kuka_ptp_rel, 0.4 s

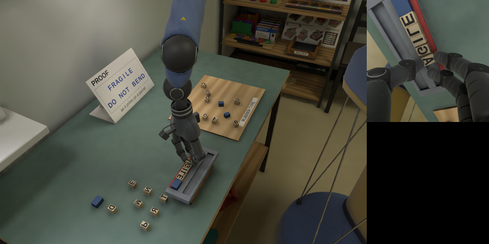R joints 103 24 -117 105 -62 12 -126, 701 -33 85, -10 8 -99, 43 -89 -12, 9, tips 0 -18 176, 15 19 178, -15 9 175. Torso joints 666. Camera 783 595 797, -7 -75 -66, -99 14 -4

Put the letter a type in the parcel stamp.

PTP_REL {A1 1.03, A2 -2.64, A3 -1.00, A4 2.85, A5 -1.74, A6 -7.07, A7 4.56}
GRIP(0.0)
